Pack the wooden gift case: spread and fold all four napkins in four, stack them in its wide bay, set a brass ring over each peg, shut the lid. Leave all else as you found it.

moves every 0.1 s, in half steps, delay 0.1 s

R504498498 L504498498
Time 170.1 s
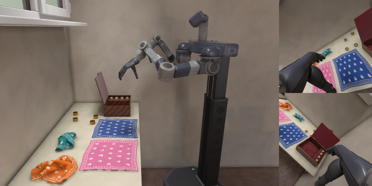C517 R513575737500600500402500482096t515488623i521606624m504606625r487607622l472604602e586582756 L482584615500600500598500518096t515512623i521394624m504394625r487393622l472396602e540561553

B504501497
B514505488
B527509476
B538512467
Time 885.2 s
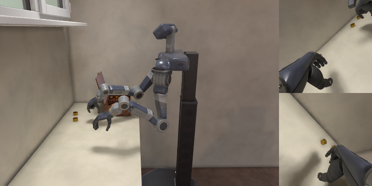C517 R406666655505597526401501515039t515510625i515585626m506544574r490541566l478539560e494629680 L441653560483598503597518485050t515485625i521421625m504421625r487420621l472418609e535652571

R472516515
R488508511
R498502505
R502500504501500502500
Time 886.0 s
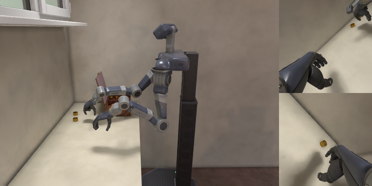C517 R400669658504597526401500515039t515510625i515585626m506544574r490541566l478539560e492627680 L441653560482598503597518485050t515485625i521421625m504421625r487420621l472418609e534652571

B533506500
B542508499
B546508499
B544508500
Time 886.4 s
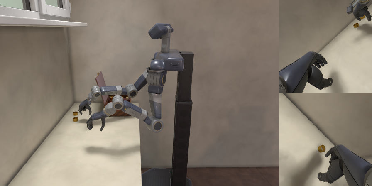C517 R385669657504597526401500515039t515510625i515585626m506544574r490541566l478539560e475627679 L426653560482598503597518485050t515485625i521421625m504421625r487420621l472418609e517652570

B537507500
B526505500
B513502500
hold
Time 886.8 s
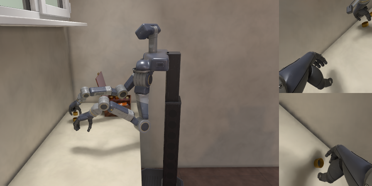C517 R369669656504597526401500515039t515510625i515585626m506544574r490541566l478539560e463627678 L410654559483598503597517485050t515485625i521421625m504421625r487420621l472418609e505652570

hold
hold
hold
hold
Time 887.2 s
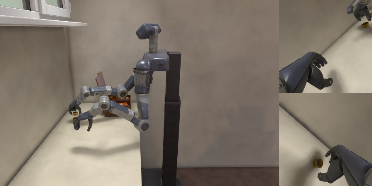C517 R371669656504597526401500515039t515510625i515585626m506544574r490541566l478539560e463627678 L412653559482598503597518485050t515485625i521421625m504421625r487420621l472418609e505652570

hold
hold
hold
hold
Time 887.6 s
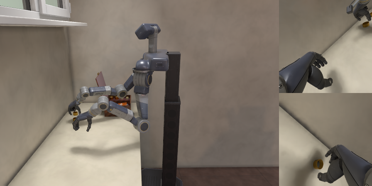C517 R370669656504597526401500515039t515510625i515585626m506544574r490541566l478539560e463627678 L411653559483598503597518485050t515485625i521421625m504421625r487420621l472418609e505652570

R502500504t500502500i500499500
R498504505t500505500i500498500
R497508506t500509500i501493500m500500498r500500499l501501498
R496510509t500502500i500499500m499500500r500500501l501500500
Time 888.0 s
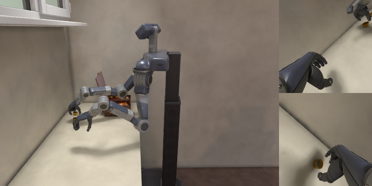C517 R370670656504597526401500515036t515513625i515583626m506544574r490541566l478539560e463627678 L411653559483598503597518485050t515485625i521421625m504421625r487420621l472418609e505652570

R497512511t500497500
R497514511i500502500m500500501r500500501
R496518509
R498518508
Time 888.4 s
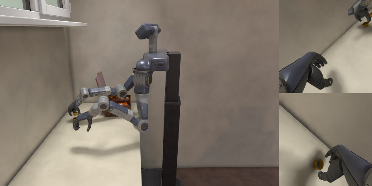C517 R368673658504597526401500515036t515512625i515582626m506544574r490540566l479539560e462627678 L411653559482598503597518485050t515485625i521421625m504421625r487420621l472418609e505652570

R501518506
R502518504
R502518504
R503516501
